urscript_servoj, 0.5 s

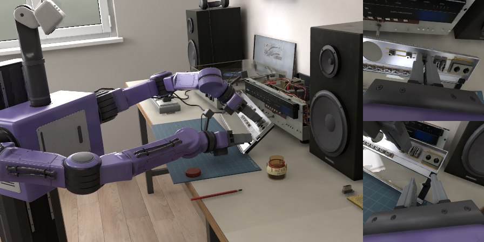R joints 81 -14 91 59 18 19 30, 575 338 60, 51 84 -18, 81 -41 41, 32. L joints 109 79 83 111 26 96 39, 569 458 94, 60 40 -69, 58 -82 2, 9. Torso joints 501. Camera 1104 -864 551, -51 81 -30, 86 51 -8
servoj([1.4117, -0.2447, 1.5896, 1.0232, 0.3111, 0.3287, 0.5250]) # right
rq_move(167) # right
servoj([1.8937, 1.3798, 1.4568, 1.9362, 0.4609, 1.6777, 0.6796]) # left
rq_move(231) # left
set_torso([0.501])

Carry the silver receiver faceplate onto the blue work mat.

servoj([1.4106, -0.2697, 1.5832, 0.9774, 0.3254, 0.3043, 0.5250]) # right
rq_move(254) # right
servoj([1.8943, 1.3830, 1.4590, 1.9403, 0.4607, 1.6768, 0.6881]) # left
rq_move(255) # left
